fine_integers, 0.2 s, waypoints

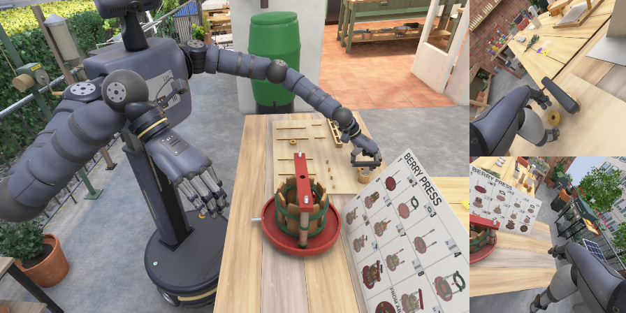R 537 -289 387, 0 0 -100, 100 0 0, 96, tips 15 -12 123, 21 106 124, 4 106 125, -13 107 122, -28 104 102. L 716 391 42, 0 0 -100, -96 -26 0, 46, tips 15 -17 124, 23 -77 126, 7 -77 126, -10 -40 66, -22 -39 60. Base. Camera 842 -534 745, -51 62 -59, 81 58 -10
53747,-28939,38660,22208,22221,-1,9600,1494,-1208,12305,2111,10565,12424,395,10633,12532,-1254,10669,12162,-2815,10436,10223,71583,39111,4210,24951,-19050,-62,4587,1533,-1654,12435,2347,-7738,12564,694,-7746,12578,-1010,-4023,6587,-2157,-3859,5983,0,0,0

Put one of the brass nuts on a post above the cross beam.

53767,-28967,38640,22211,22225,0,9600,1492,-1200,12307,2112,10562,12425,393,10631,12533,-1256,10666,12164,-2816,10434,10224,71602,39119,2657,24957,-19056,-54,4602,1529,-1665,12436,2346,-7754,12566,691,-7753,12576,-1016,-4022,6560,-2129,-3857,5996,-1,0,4
